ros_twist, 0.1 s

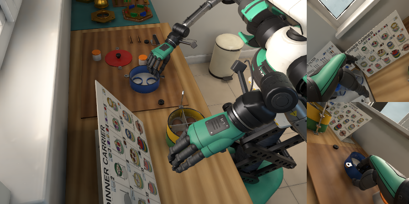R 472 -260 42, 28 20 -94, 78 53 34, 24, tips 15 27 125, 21 66 126, 4 66 125, -12 67 122, -28 69 109. L 505 334 315, 0 0 -100, -100 0 0, 96, tips 15 12 123, 21 -106 124, 4 -106 125, -13 -107 122, -28 -104 102. Base. Camera 669 597 802, -14 -66 -74, -98 18 2

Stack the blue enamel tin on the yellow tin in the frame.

right_twist: {linear: {x: 0.003, y: 0.001, z: -0.002}, angular: {x: 0.00, y: 0.00, z: 0.00}}
right_gripper: {position: 0.024}
right_thumb: {thumb_x: 0.000, thumb_y: 0.000, thumb_z: 0.000}
right_index: {index_x: 0.000, index_y: 0.000, index_z: 0.000}
right_middle: {middle_x: 0.000, middle_y: 0.000, middle_z: 0.000}
right_ring: {ring_x: 0.000, ring_y: 0.000, ring_z: 0.000}
right_little: {little_x: 0.000, little_y: 0.000, little_z: 0.000}
left_twist: {linear: {x: 0.000, y: 0.000, z: 0.000}, angular: {x: 0.00, y: 0.00, z: 0.00}}
left_gripper: {position: 0.096}
left_thumb: {thumb_x: 0.000, thumb_y: 0.000, thumb_z: 0.000}
left_index: {index_x: 0.000, index_y: 0.000, index_z: 0.000}
left_middle: {middle_x: 0.000, middle_y: 0.000, middle_z: 0.000}
left_ring: {ring_x: 0.000, ring_y: 0.000, ring_z: 0.000}
left_little: {little_x: 0.000, little_y: 0.000, little_z: 0.000}
cmd_vel: {linear: {x: 0.000, y: 0.000}, angular: {z: 0.00}}
